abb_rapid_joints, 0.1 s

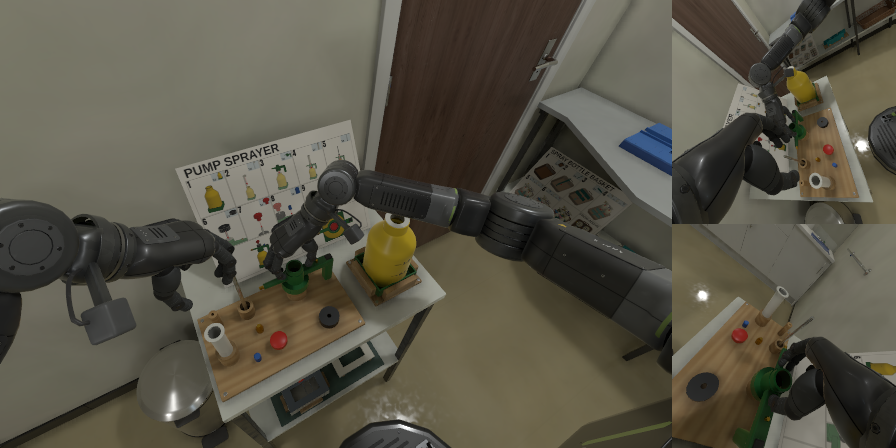R joints 69 9 -70 62 88 -65 -43, 529 61 110, 0 0 -100, 7 100 0, 46, tips 15 16 124, 24 77 125, 6 77 125, -10 40 66, -21 39 60. L joints 84 61 -66 104 108 -75 -27, 438 223 300, 0 0 -100, -35 94 0, 44, tips 15 -17 124, 24 -76 125, 6 -76 125, -10 -40 65, -22 -39 59. Torso joints 341. Base. Camera 165 182 703, 55 -33 -76, -48 -88 3
T_ROB_R: MoveAbsJ [68.9,9.3,-69.7,61.9,87.6,-65.1,-43.1], vmax, fine, tool0;
T_ROB_R: g_MoveTo 46.2;
T_ROB_R: Set_thumb [15.1,16.2,124.1];
T_ROB_R: Set_index [23.7,77.4,125.4];
T_ROB_R: Set_middle [6.1,77.3,125.3];
T_ROB_R: Set_ring [-9.7,39.8,65.6];
T_ROB_R: Set_little [-21.4,38.9,59.6];
T_ROB_L: MoveAbsJ [84.0,61.3,-65.7,103.7,108.0,-75.3,-26.8], vmax, fine, tool0;
T_ROB_L: g_MoveTo 44.0;
T_ROB_L: Set_thumb [15.2,-17.2,124.4];
T_ROB_L: Set_index [23.9,-76.2,125.4];
T_ROB_L: Set_middle [6.3,-76.3,125.2];
T_ROB_L: Set_ring [-9.9,-40.2,65.5];
T_ROB_L: Set_little [-21.7,-39.0,59.4];
Set_torso [340.8];
Set_base [0.0,0.0,0.0];

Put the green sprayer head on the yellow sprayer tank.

T_ROB_R: MoveAbsJ [68.9,9.3,-69.7,61.7,87.6,-65.0,-43.3], vmax, fine, tool0;
T_ROB_R: g_MoveTo 43.9;
T_ROB_R: Set_thumb [15.2,18.6,124.1];
T_ROB_R: Set_index [23.7,75.0,125.4];
T_ROB_R: Set_middle [6.0,74.9,125.4];
T_ROB_R: Set_ring [-9.7,39.9,65.1];
T_ROB_R: Set_little [-21.0,38.9,59.0];
T_ROB_L: g_MoveTo 44.9;
T_ROB_L: Set_thumb [15.0,-16.6,124.4];
T_ROB_L: Set_index [23.9,-76.6,125.4];
T_ROB_L: Set_middle [6.3,-76.5,125.2];
T_ROB_L: Set_ring [-9.9,-40.2,66.6];
T_ROB_L: Set_little [-21.4,-38.9,59.1];
Set_base [-0.1,0.0,0.0];
